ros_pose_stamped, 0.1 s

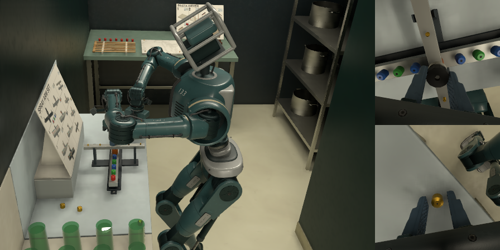R 294 -234 15, 0 0 -100, -87 49 0, 31. L 391 10 120, 0 0 -100, -43 -90 0, 32. Base. Camera 311 1460 1043, -13 -86 -50, -99 12 6
right_pose: {position: {x: 0.2942, y: -0.2341, z: 0.0148}, orientation: {x: 0.505, y: -0.863, z: 0.000, w: 0.002}}
right_gripper: {position: 0.0314}
left_pose: {position: {x: 0.3914, y: 0.0099, z: 0.1198}, orientation: {x: 0.975, y: -0.222, z: 0.001, w: 0.000}}
left_gripper: {position: 0.0321}
base: {forward: 0.0000, left: 0.0000, turn_left: 0.000}

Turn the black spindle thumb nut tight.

right_pose: {position: {x: 0.2941, y: -0.2337, z: 0.0152}, orientation: {x: 0.505, y: -0.863, z: 0.000, w: 0.002}}
left_pose: {position: {x: 0.3914, y: 0.0107, z: 0.1198}, orientation: {x: 0.917, y: -0.400, z: 0.001, w: 0.001}}
left_gripper: {position: 0.0262}
base: {forward: -0.0002, left: 0.0000, turn_left: 0.000}
